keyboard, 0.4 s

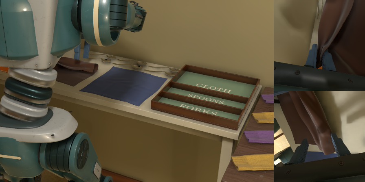R -217 652 1544, -11 96 -26, 41 29 87, 57. L -339 677 1577, 42 32 85, -14 95 -29, 13. Base. Camera 719, 0 46 89, 100 -1 0

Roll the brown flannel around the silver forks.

R> d1 f23 w4 i1 l1 L> x4
